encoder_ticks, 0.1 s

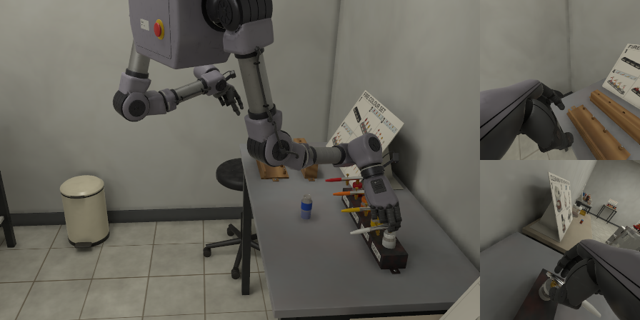R joints 6 4 72 -34 -88 128, 409 -430 121, 20 -13 -97, -50 -87 1, 27, tips 15 25 124, 22 68 125, 5 68 125, -11 40 66, -27 37 60. L joints -23 1 124 -14 -58 63, 388 300 253, 36 -30 -88, -64 -77 0, 28, tips 15 -17 125, 23 -76 126, 5 -43 74, -11 -40 66, -27 -38 59. Torso joints 718. Base. Camera -587 -1111 826, 52 75 -42, 82 -57 1
2118,2098,2863,1658,1049,3503,27,15,25,124,22,68,125,5,68,125,-11,40,66,-27,37,60,1788,2063,3459,1885,1383,2767,28,15,-17,125,23,-76,126,5,-43,74,-11,-40,66,-27,-38,59,718,0,0,2048

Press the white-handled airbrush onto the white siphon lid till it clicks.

2118,2098,2864,1658,1049,3503,19,15,29,124,22,63,125,5,64,125,-11,40,66,-27,37,60,1788,2063,3459,1885,1383,2767,28,15,-17,125,23,-76,126,5,-43,73,-11,-41,66,-27,-38,59,718,0,0,2048
